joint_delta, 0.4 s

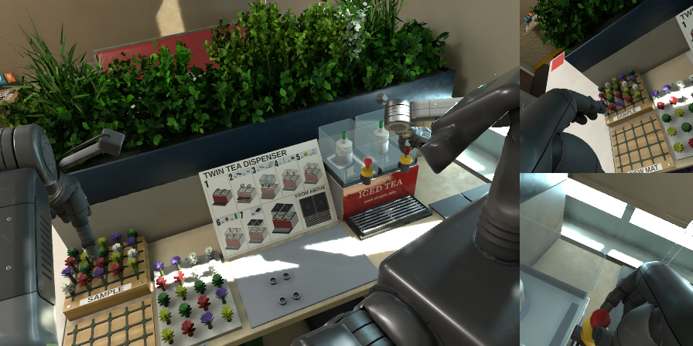R joints 101 61 -104 103 57 -106 146, 474 -435 1051, 30 -10 -95, -21 -98 4, 6, tips 14 34 123, 16 64 125, 7 45 63, -10 43 56, -22 42 51. L joints 9 114 21 94 111 -80 12, 374 465 1313, 0 0 -100, -100 0 0, 96, tips 15 12 123, 21 -106 124, 4 -106 125, -13 -107 122, -28 -104 102. Torso joints 345. Base. Camera -143 393 1670, 74 -36 -56, -51 -85 -13

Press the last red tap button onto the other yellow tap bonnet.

R506511505516505488497494t505533484i505468485m500499500r500499500l500500500 L507496498500498495498500 B500500500
